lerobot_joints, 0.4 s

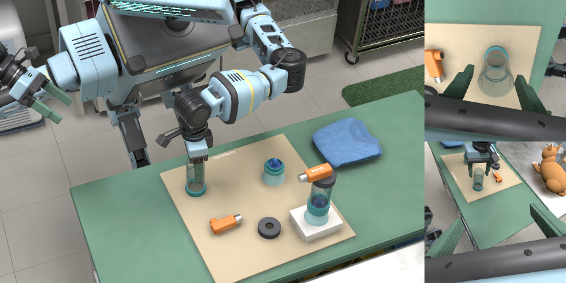R joints 11 70 88 129 -52 93 -32, 308 -383 296, 59 58 -56, 81 -44 39, 110. L joints 134 -5 -84 80 -83 98 -20, 468 -104 106, 1 2 -100, -97 26 -1, 68. Torso joints 267. Base. Camera 1535 -617 1446, -61 32 -73, 46 89 1
{"right_j1.pos": 11.0, "right_j2.pos": 69.8, "right_j3.pos": 87.8, "right_j4.pos": 128.9, "right_j5.pos": -51.6, "right_j6.pos": 92.5, "right_j7.pos": -32.1, "right_grip.pos": 100, "left_j1.pos": 134.0, "left_j2.pos": -4.8, "left_j3.pos": -84.0, "left_j4.pos": 80.0, "left_j5.pos": -83.4, "left_j6.pos": 97.6, "left_j7.pos": -19.7, "left_grip.pos": 62, "t1.pos": 267.3, "forward.pos": 0.0, "left.pos": 0.0, "turn_left.pos": 0.0}

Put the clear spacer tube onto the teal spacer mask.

{"right_j1.pos": 11.0, "right_j2.pos": 69.8, "right_j3.pos": 87.8, "right_j4.pos": 128.9, "right_j5.pos": -51.7, "right_j6.pos": 92.5, "right_j7.pos": -32.1, "right_grip.pos": 100, "left_j1.pos": 133.6, "left_j2.pos": -4.9, "left_j3.pos": -84.1, "left_j4.pos": 79.6, "left_j5.pos": -83.4, "left_j6.pos": 97.5, "left_j7.pos": -19.9, "left_grip.pos": 42, "t1.pos": 267.3, "forward.pos": 0.0, "left.pos": -0.1, "turn_left.pos": 0.0}
